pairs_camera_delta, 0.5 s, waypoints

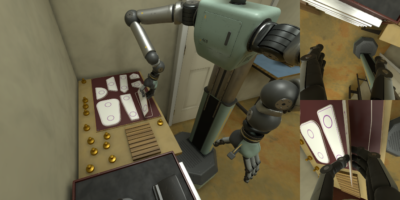R -36 -32 1113, -38 74 55, 90 15 41, 0, tips 0 -8 145, 23 8 146, 0 8 146, -23 8 146. L 310 219 598, -1 73 68, -55 -57 61, 126, tips 0 76 145, 23 -74 147, 0 -74 147, -23 -74 147. Base. Camera 1676, 2 -74 -67

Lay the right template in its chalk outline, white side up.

R: position x=+3 y=+13 z=+54 rotation rx=-0.4 ry=-5.3 rz=-1.2 thumb thumb_x=+0 thumb_y=+12 thumb_z=-5 index index_x=+0 index_y=-6 index_z=-2 middle middle_x=+0 middle_y=-6 middle_z=-2 ring ring_x=+0 ring_y=-6 ring_z=-2 | L: position x=+0 y=+0 z=+0 rotation rx=+0.0 ry=+0.0 rz=+0.0 | base forward=+0 left=+0 turn_left=+0.0
